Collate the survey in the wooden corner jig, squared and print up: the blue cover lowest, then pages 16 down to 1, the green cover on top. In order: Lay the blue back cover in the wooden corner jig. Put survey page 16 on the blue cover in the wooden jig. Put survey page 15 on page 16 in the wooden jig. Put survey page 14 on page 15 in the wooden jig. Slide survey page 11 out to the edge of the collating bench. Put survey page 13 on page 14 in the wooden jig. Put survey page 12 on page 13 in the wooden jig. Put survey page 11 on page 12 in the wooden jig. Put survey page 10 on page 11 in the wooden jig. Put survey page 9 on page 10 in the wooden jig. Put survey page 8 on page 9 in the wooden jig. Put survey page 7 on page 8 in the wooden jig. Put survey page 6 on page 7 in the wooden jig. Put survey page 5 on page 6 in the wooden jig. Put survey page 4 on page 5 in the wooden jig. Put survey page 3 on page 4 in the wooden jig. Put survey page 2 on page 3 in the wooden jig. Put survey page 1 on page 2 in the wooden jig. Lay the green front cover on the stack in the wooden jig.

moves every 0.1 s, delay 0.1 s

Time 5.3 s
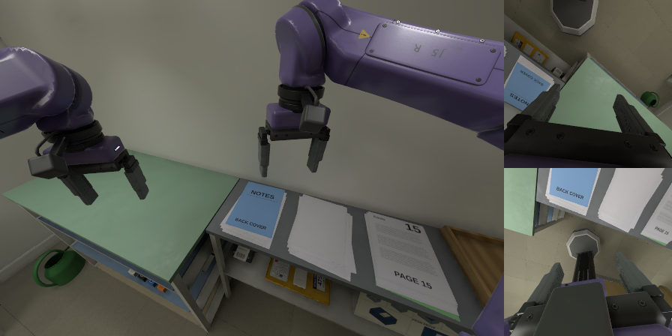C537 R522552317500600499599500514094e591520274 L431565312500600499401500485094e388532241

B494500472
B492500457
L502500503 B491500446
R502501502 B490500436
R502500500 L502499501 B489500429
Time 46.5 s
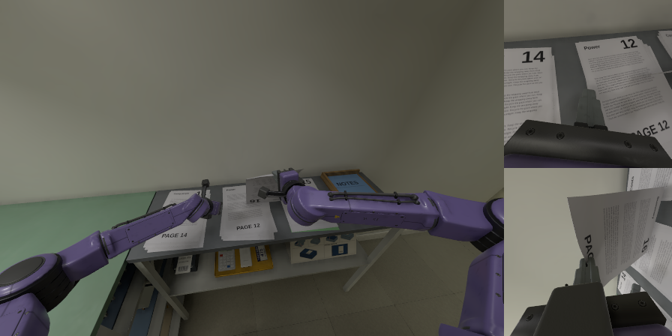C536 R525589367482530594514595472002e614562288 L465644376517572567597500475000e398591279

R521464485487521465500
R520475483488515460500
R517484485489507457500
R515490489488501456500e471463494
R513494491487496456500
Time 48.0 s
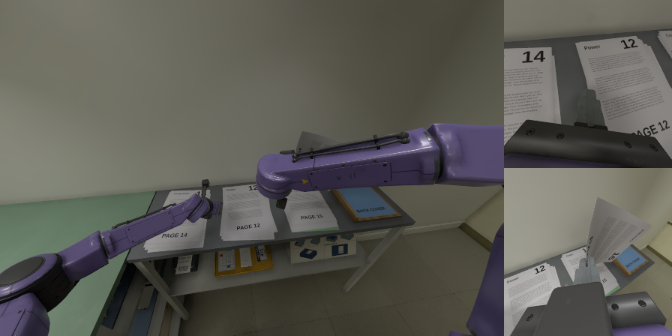C536 R539574358544541580589465469002e586521280 L466644376517572567597500475000e399591279

R510502499481486458500
R512502500481487457500
R514503501481487457500
R517503504482488456500
R522504508484488455500e481492492
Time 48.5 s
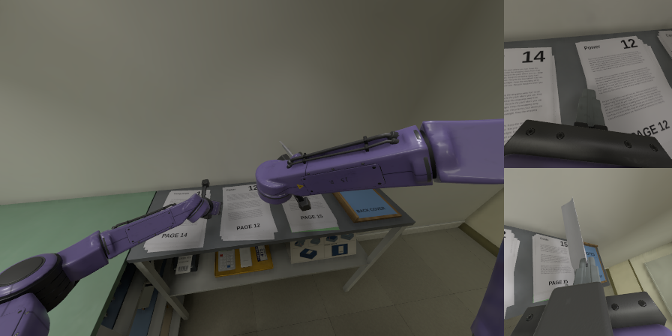C536 R543575358551534579557418499002e578516276 L466644376517572567597500475000e399591279

R531507514489489455500e480494496
R540510521496489456500e480498502
R548512529507490465500e483503510
R553513534516489476500
R557513536520488485500
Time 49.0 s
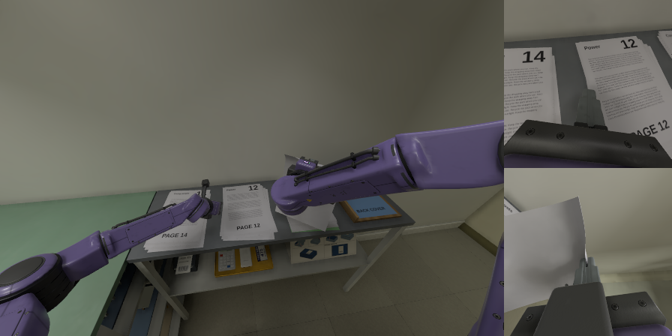C536 R557578366553511584504401510002e571514275 L466644376518572568597500475000e399591279

R559512537519487491500e506518525
R561510535516486494500e516519524
R562508534514485497500e526521521
R564507532511485498500e533521517
R565506532508485499500e538521513
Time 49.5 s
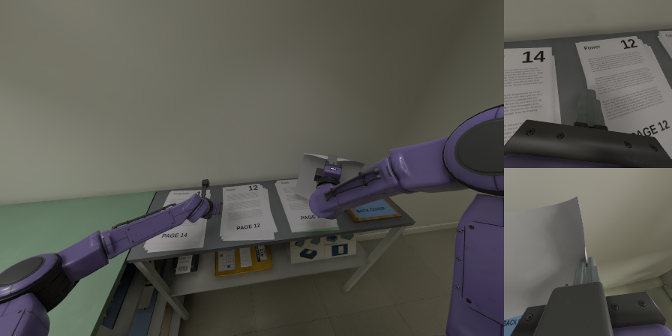C536 R580582380537485592493401486002e573520284 L466644376518572567597500475000e399591279

R565505531505485500500e542521508
R566504530503485501500e544522504
R567504529501486501500e544523501
R567503529500486501500e542526501
R567503529499486500500e539529503
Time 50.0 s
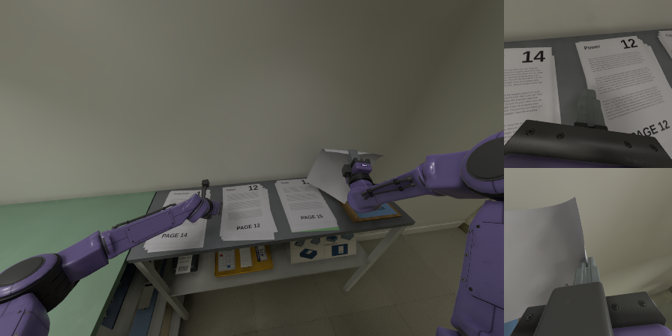C536 R605583392519478596496402479002e588528287 L466644376517572567597500475000e398591279

R568503529499486500500e536533504
R568504529499486500500
R567506527498487501500
R561516518497489501500
R552526506495491501500
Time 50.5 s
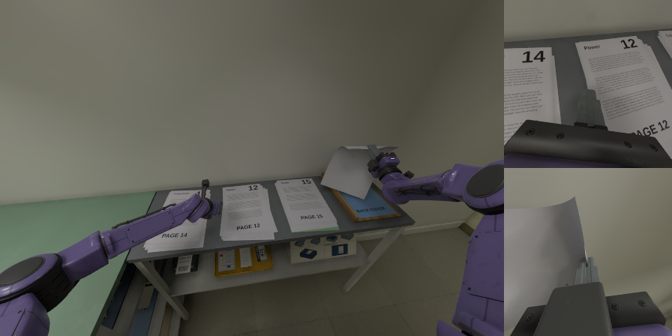C536 R630585404500479598499402479002e602542290 L466644376517572567597500475000e398591279

R538537484493494500500
R525542464492496500500
R515544448492497500500
R510544442492498500500e517492480
R508547441492498500500
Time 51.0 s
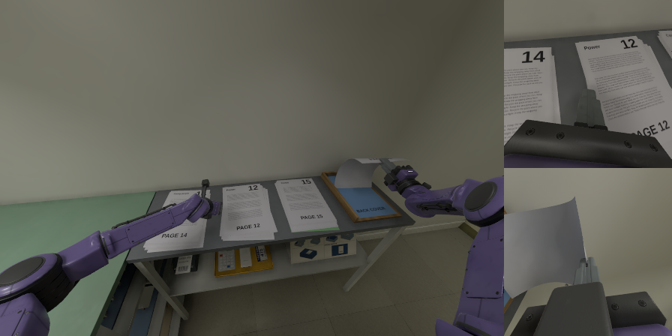C536 R643599395493489599500401489002e608550290 L466644376517572567597500475000e398591279

R508551444492498500500
R507556448492498500500
R506560453492499500500
R505563457492499500500
R505566461493499500500e518531493
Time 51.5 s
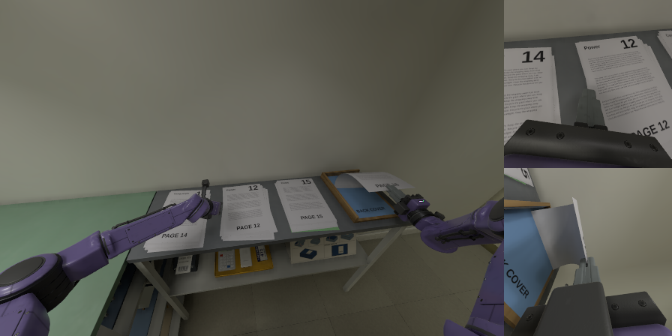C536 R646620374492499600499400499002e614552285 L466644376518572567597500475000e398591279

R505567465494499500500e519538492
R505567468495500500500e519543491
R504557475
R503544482
R501526489
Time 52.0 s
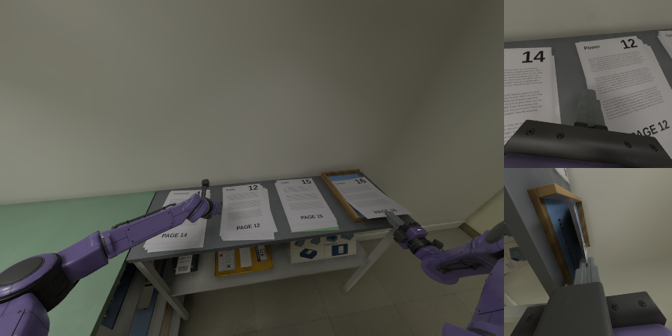C536 R647644362491506599499400506002e621566282 L465644376517572567597500475000e398591279

R500513494
hold
hold
hold
hold
R498500507499499500500
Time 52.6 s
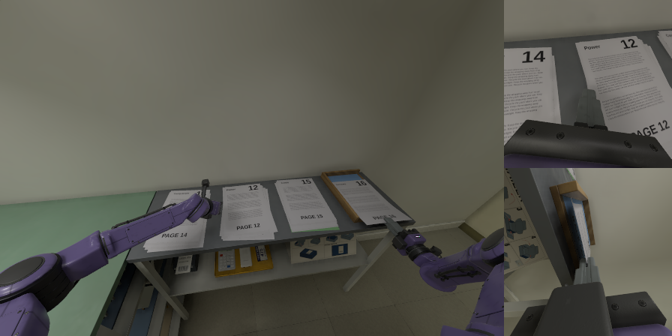C536 R647649360491506599499400506002e622571281 L466644376517572567597500475000e398591279

R496500514
R494500520
R493500522
R493500523500499500500
R492500522
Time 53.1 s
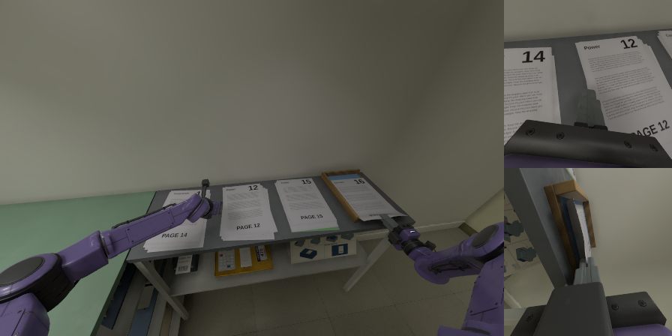C536 R646649366490507599499400507002e621572284 L466644376517572567597500475000e398591279

R492500519
R493500515
R494500511
R496500508
R499500505
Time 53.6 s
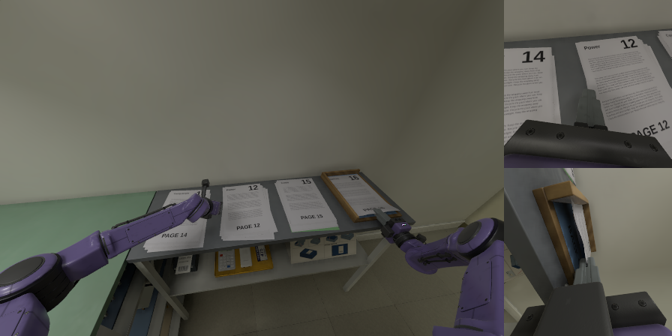C536 R643649372489507599499400507002e618574287 L466644376517572567597500475000e398591279

R500500503500500500511
R501499501
hold
hold
R500500499
R500500496
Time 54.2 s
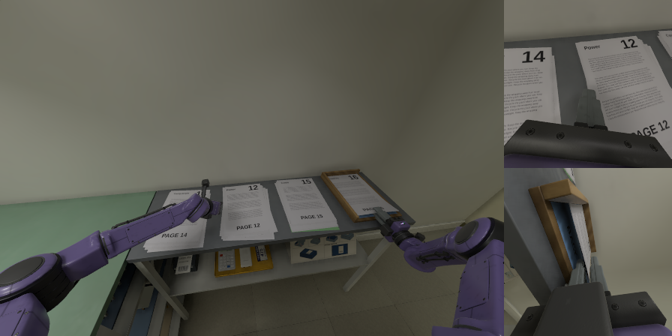C536 R643649373489507599499400507013e617574287 L466644376517572567597500475000e398591279

R501500493
R501500490
R502500489
R502500488
R502500487
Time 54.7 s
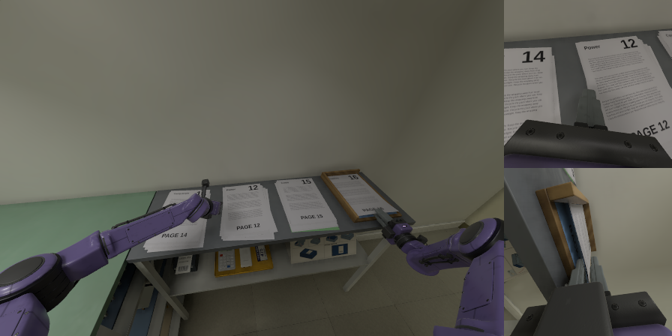C536 R644649370489507599499400507013e618573286 L466644376517572567597500475000e398591279

R502500482
R502500478e509494488
R502499481
hold
hold
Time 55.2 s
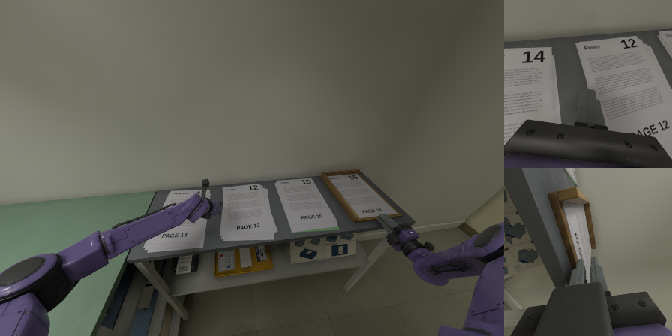C536 R645649363490507599499400507013e621571283 L466644376517572567597500475000e398591279

hold
hold
hold
R498497484497500509500 L519496494502503500500
R494495471494500519504 L539493488504506499500
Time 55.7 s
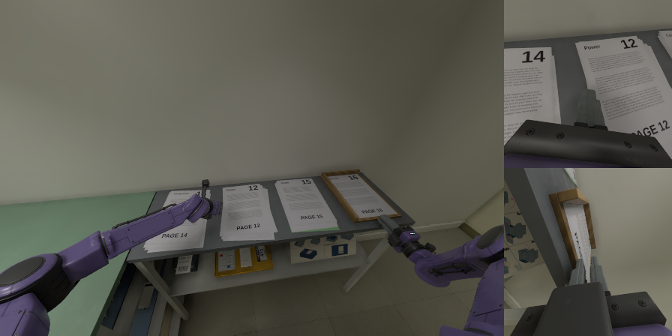C536 R645649363489507599499400507013e621571282 L466645376518572567597500475000e399591279

R490493465491500530500 L556491482506508498500
R487492468488500537506 L563490480507509498500
R484491473486501541500 L566491480507509497500
R483491478485502543506 L567492481507509497500e526510513
R481492481485504544500 L567494482507509497500e528513512
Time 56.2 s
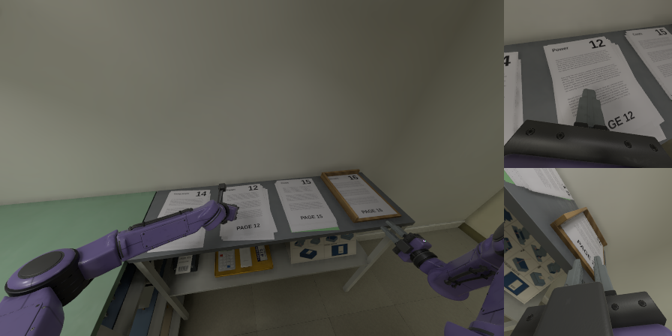C536 R640647351485515598540411520029e620562282 L487641370526566571594500465000e404592282

R481494483484506544506 L567496483507509497500
R480497484484508544500 L568498483507510497500
R479499486484510543507 L568500484507510496500
R477502489484512543500 L568503485507510496500
R475505491485514542507 L568505486507510496500
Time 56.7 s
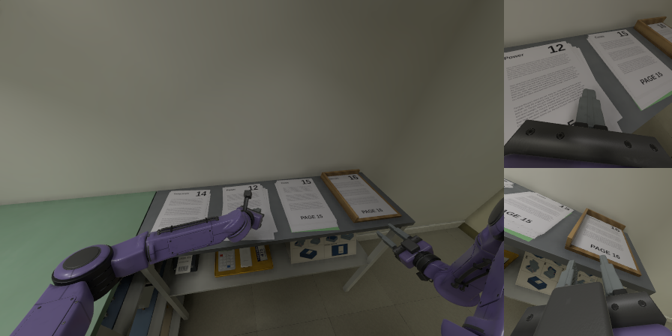C536 R632645345482526595584454528042e614553285 L513640363538558572588500453000e416597287

R474509493485517541500 L567507488507510496500
R473512495486519540507 L568510488507510496500
R473514497486520540500 L567513490506509495500
R473515498487520540507e494495502 L563517491506509495500
R474515498488520541500 L549519495
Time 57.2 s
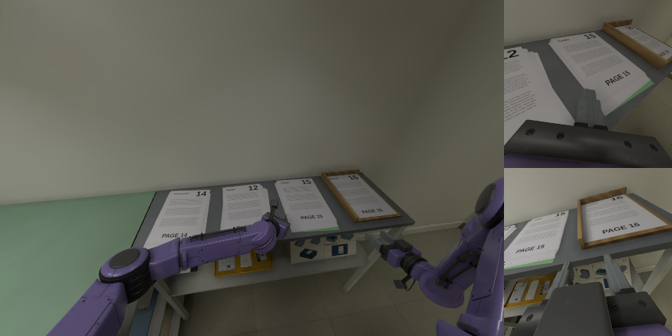C536 R622649343488536593599510510063e609548288 L540644359550549571582500442000e433603289

R474514498488520541506 L532520498503505498500
R475514497488520541500 L516515500
R475514498488520541506
R476514498488520540500
R476514498489521540506
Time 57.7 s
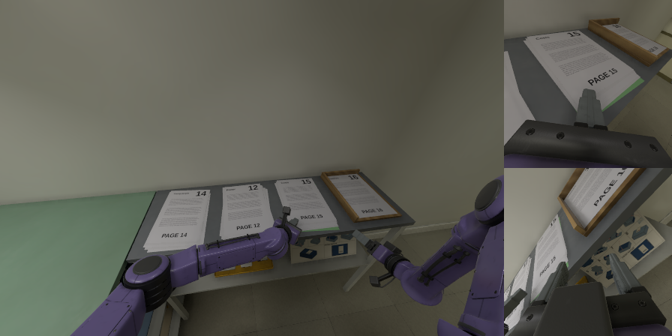C536 R613655342490544589578560479075e608547288 L550650358555546570578500438000e444608287

R476514499489521540500
R475514503489521540506
R472513514489521538500
R470513526490519534505
R470512540492514525500
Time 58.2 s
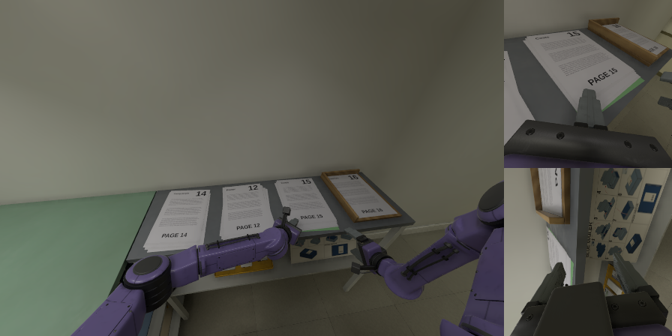C536 R603660344490552585528583453092e609548288 L550650358555546570578500438000e444609287

R472510550495509516500
R477507548
R483504539
R489502524
hold
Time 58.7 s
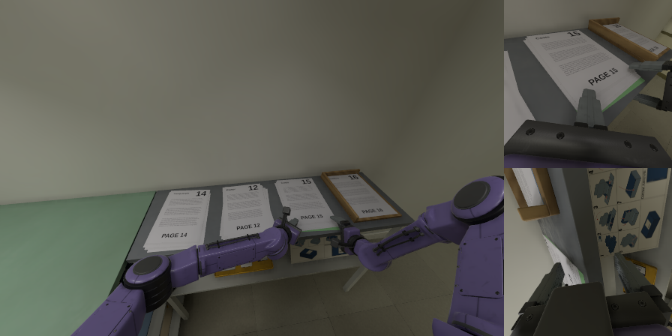C536 R594664360489554583507584446092e606552292 L550650358555546570578500438000e444609287

hold
hold
hold
R500504500 L500505500
R500507500 L500511500
R500510500 L500516500
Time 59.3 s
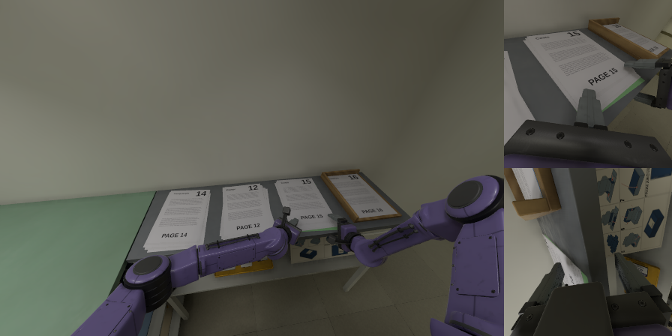C536 R593664362489554583508584446092e605553294 L550650358555546570578500438000e444609287

R500510501 L500518500
R500507500 L500514500
R501503500
R505502501499500500500
R510502503
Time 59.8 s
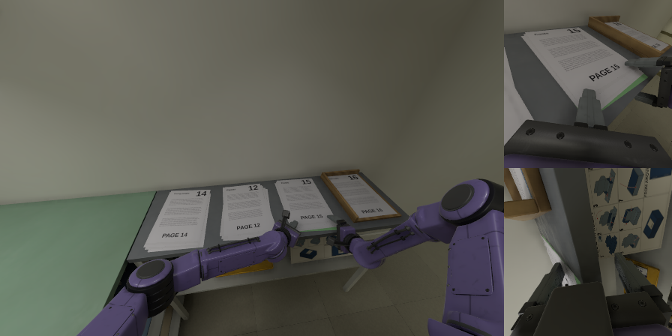C536 R593666363489554584507584447092e606556296 L551654359555545570578500438000e446611286

R515502504
R517502504
R513502503
L499507500
R503498502 L499499500
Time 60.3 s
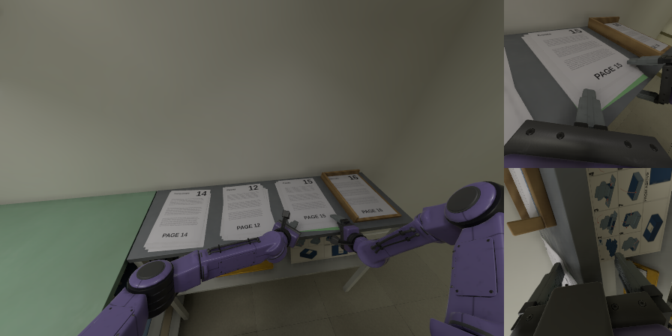C536 R597666364488554583508584447092e608557294 L551654359556544570578500438000e446612286

R499495502 L499491503
R488494501 L496488520
R475495501 L492487539
R464497499 L488492554499499500500
R458499500 L487497559
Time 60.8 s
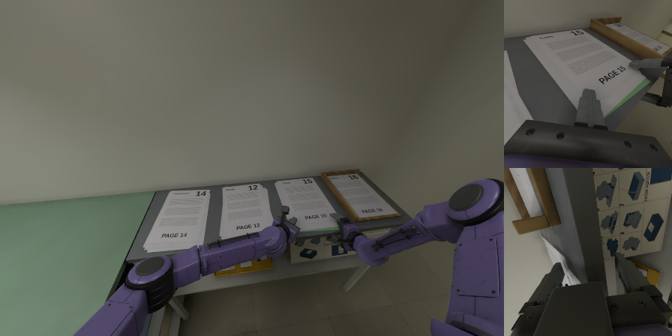C536 R595665364488554583507584446092e606555294 L549651363555546570579500438000e445608287

R457501500 L488500553
R457501500 L491501541
R457500499 L494502525
R459500499 L496504513
R469501500
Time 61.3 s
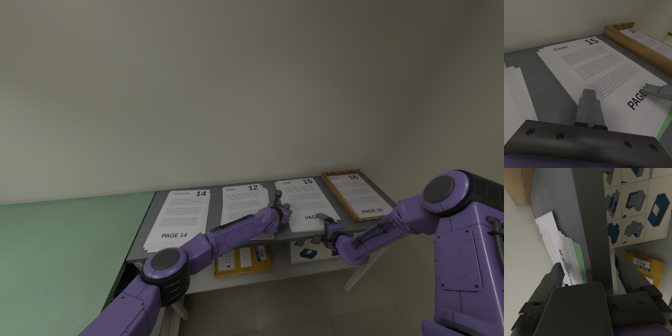C536 R579665364489555583507584446092e597554299 L546651381555546570579500438000e456602288

R482503500 L499504502
R493506500 L500508501
R498507500 L500512500
L500511500
R501503498 L500508499
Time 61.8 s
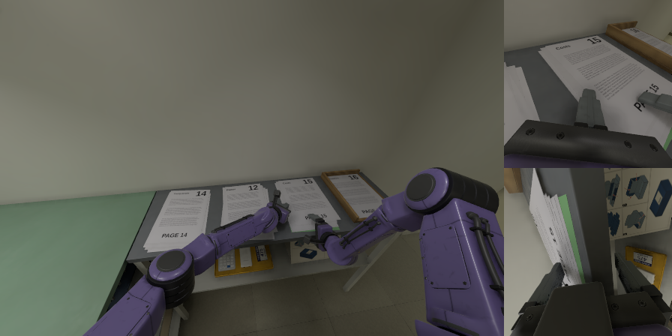C536 R571666364489554583507584446092e593555302 L545654383555546570579500439000e459603287

R507502490 L500508500
R515502480
R523503468
R528504460
R531505457
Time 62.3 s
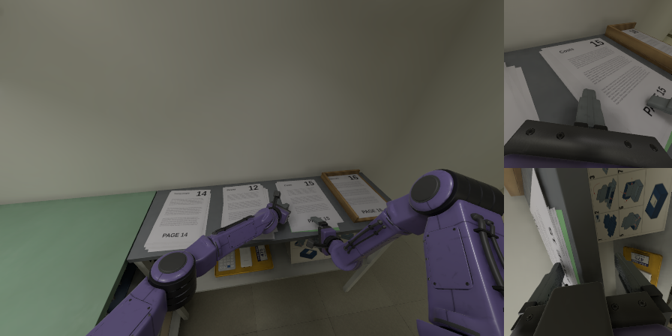C536 R575666359489554583508584446092e596555302 L546654383555545570579500438000e460604288

R530505457
R525505465
R518504475
R511503486
R506502495500500500500 L500507500
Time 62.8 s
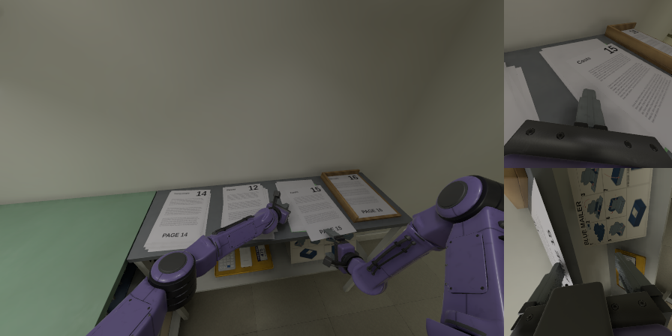C536 R584667345488554583508584447093e604555296 L545654383555545571579500438000e460604288

R505495502505499501500 L500499500
R506488506511497502500 L499491500
R508482508517496503500 L496485498
R509479508520495503478 L491480496
R509479506521495504500 L487480493
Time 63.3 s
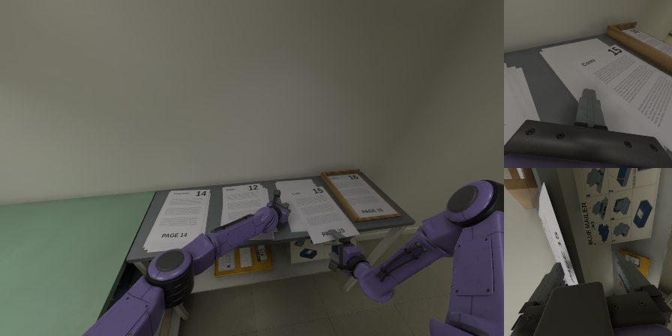C536 R587664344486546588507589454092e607556293 L545652382555546570579500439000e457602288

R508481506521495504460 L485482493
R509486507520495505470 L484483493
R509490507519496504500 L485485494e474497503
R507494505514497503500 L489489496
R504496502509498502500
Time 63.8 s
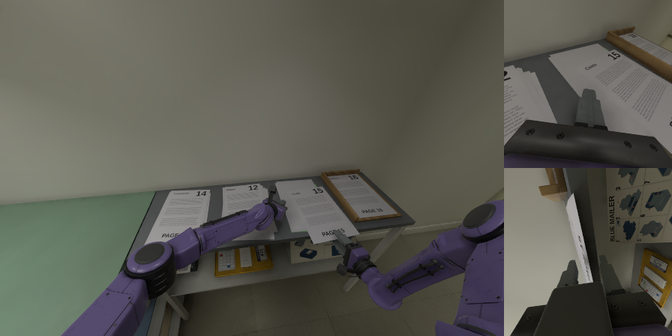C536 R590658347478520595505598480040e615564288 L540645380554546570579500439000e446600291

R502498500
R500499500502499501460
R500500500500500500500
R500500500
hold
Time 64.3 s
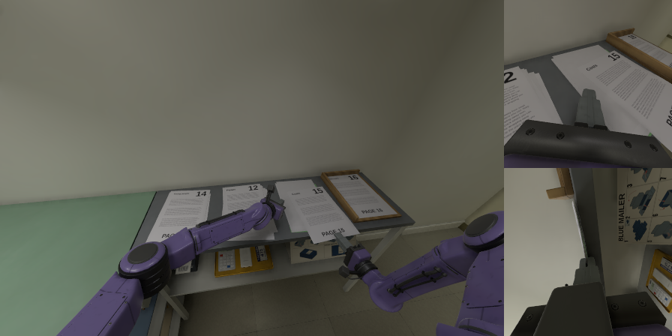C536 R591657347476512596503599488002e618568287 L538644379554546570579500439000e443600291

hold
hold
R500478503501500500500
R499456508502500501500e491459498
R500437515
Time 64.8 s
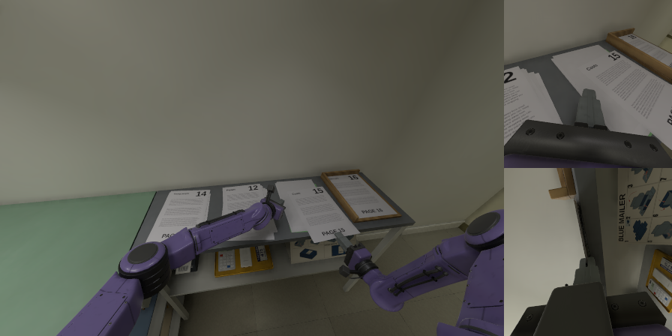C536 R591655348476513596503599488002e617567286 L538644379554546570579500439000e443600291

R501431521502500500500
R502430526
R503430530501499500500
R504431532501499500500
R505431532501499500500
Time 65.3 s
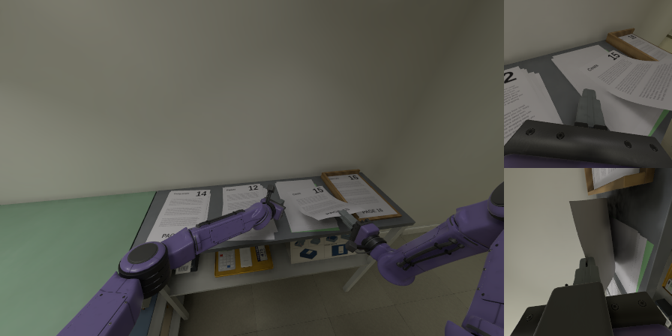C536 R591629357475511596503599489002e608543285 L538644379555546570579500439000e443600291

R506432532501499500500
R507432532501499500500
R508432533501499500500
R511433533
R517436535502502500500
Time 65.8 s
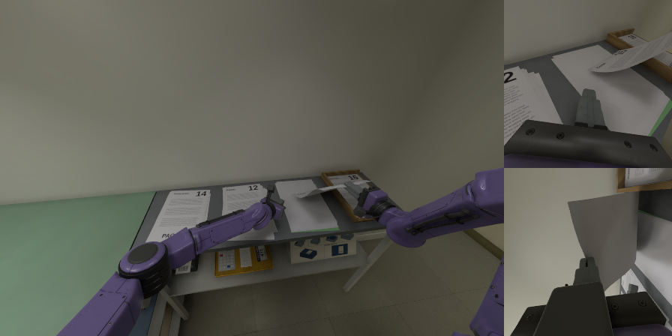C536 R594603369473510596503599490002e595525279 L538644380555546570579500439000e443600291

R524441536502505500500
R537453539504508501500
R549467540505511501500
R557482541507509501500
R561493542508506502500
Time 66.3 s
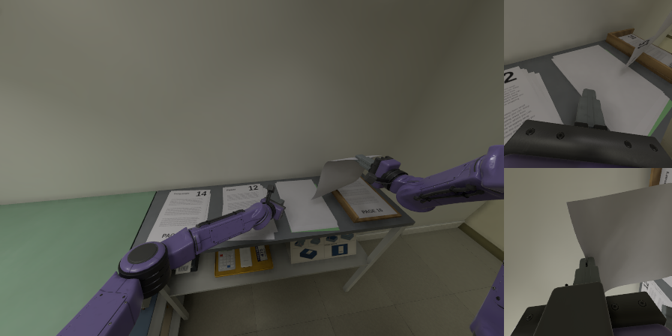C536 R606583384480507598502600494002e589520277 L538644380555546570579500439000e444600291

R561499545509504502500
R560503547509505501500
R559505547508505501500
R557509543506505500500
R552520527503502500500
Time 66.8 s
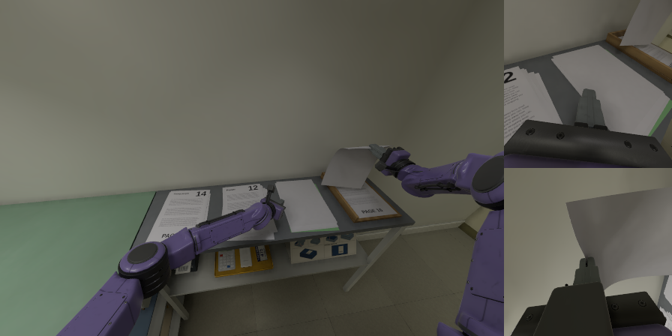C536 R629583402486496599499600504002e598536288 L538644379554546570579500439000e443600291

R545533507500499500500
R533543481498498500500
R522546460497498500500
R514545447496498499500 L500499499
R509544442496498499500
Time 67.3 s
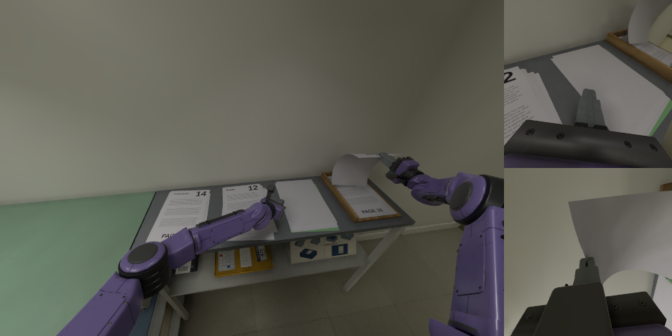C536 R643596400485496599499600504002e605552293 L538644379554546570579500439000e443600290

R508547442496498499500
R507551445496498499500
R507557449496498499500e520515488
R506560453496499499500e520520489
R505563457496499500500e521528490
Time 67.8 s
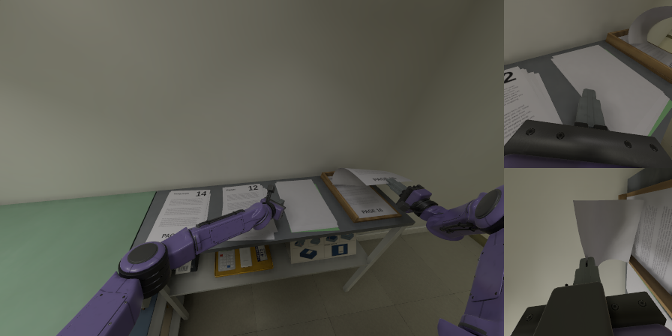C536 R647615379483502599501600498002e611552288 L538644379555546570579500439000e443600291

R504565461496499500500
R504567465
R504567469497500499500
R504556475
R504543482
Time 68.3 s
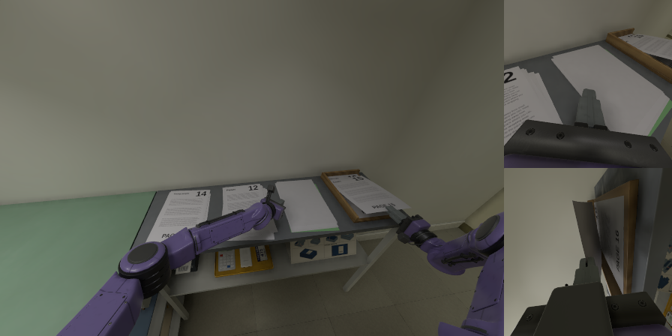C536 R648641365482506598501600494002e619566285 L538644379554546570579500439000e443600291

R502526488
hold
R500504498500500500500
hold
R500500500
